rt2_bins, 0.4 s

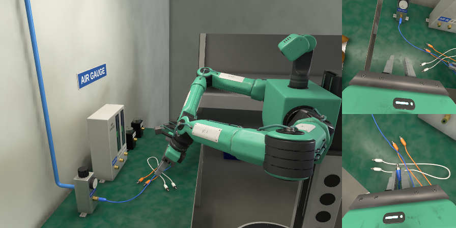R 606 6 91, 37 38 -85, 71 -70 0, 12. L 599 305 211, 53 -3 -85, -5 -100 1, 28. Camera 455 1135 734, 12 -93 -34, -99 -12 1

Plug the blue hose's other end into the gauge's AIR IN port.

0 194 156 127 129 129 43 255 128 128 128 128 128 128 189
